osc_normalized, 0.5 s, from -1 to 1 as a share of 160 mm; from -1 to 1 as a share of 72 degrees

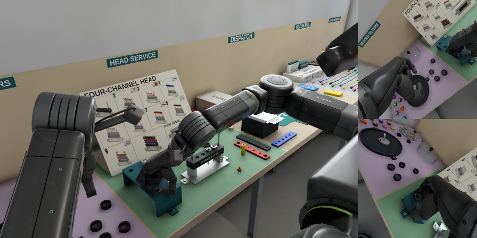R 467 190 908, -5 8 -100, 85 52 0, 17, tips 17 24 106, 17 69 107, 6 44 74, -10 40 66, -22 39 60. L 440 371 1053, 0 0 -100, -98 17 0, 17, tips 17 -24 107, 17 -69 108, 6 -44 74, -10 -40 66, -21 -39 60. Base. Camera -2 487 1390, 70 -57 -43, -65 -76 -4

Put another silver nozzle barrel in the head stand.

[-0.001, 0.001, -0.002, 0.000, 0.000, 0.000, 0.81, 0.002, 0.033, 0.000, 0.004, -0.049, -0.002, 0.000, 0.000, 0.000, 0.000, 0.000, 0.000, 0.000, 0.000, 0.000, 0.000, 0.000, 0.000, 0.000, 0.000, 0.000, 0.63, 0.000, 0.000, 0.000, 0.000, 0.000, 0.000, 0.000, 0.000, 0.000, 0.000, 0.000, 0.000, 0.000, 0.000, 0.000, 0.000, 0.000, 0.000]
